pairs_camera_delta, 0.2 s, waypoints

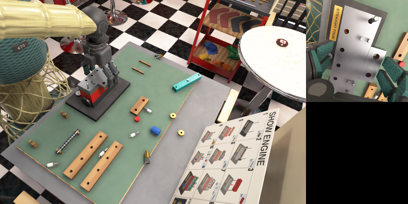R -199 -98 785, -10 59 80, 86 46 -23, 98. Base. Camera 724, 10 -59 -80

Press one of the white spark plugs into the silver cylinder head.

position x=+3 y=-14 z=-24 | base forward=+0 left=+0 turn_left=+0.0
